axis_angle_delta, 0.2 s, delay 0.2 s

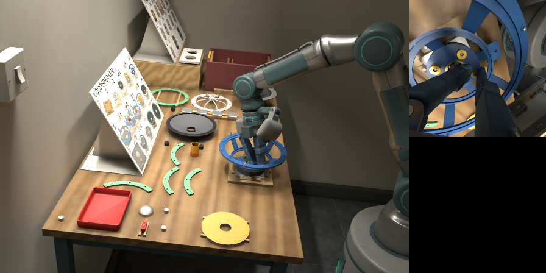R 471 17 54, -34 14 -93, -87 34 36, 13. Base. Camera 185 1121 762, 35 -80 -49, -90 -44 8

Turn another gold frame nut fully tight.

position: 0.2 0.1 -0.7; rotation: -0.03 0.00 -1.00 17.5; gripper: 0.0
base: 0.0 0.0 0.0
